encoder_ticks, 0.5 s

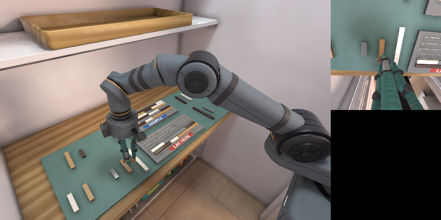R joints -13 -15 59 59 -18 77 -41, 618 273 74, -8 3 -100, 71 -70 -7, 24. Torso joints 750. Camera 256 472 612, 54 -58 -61, -71 -70 4
1901,1874,2715,2724,1846,2923,1584,24,750

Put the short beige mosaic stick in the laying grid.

1962,1870,2707,2747,1823,2955,1283,19,750
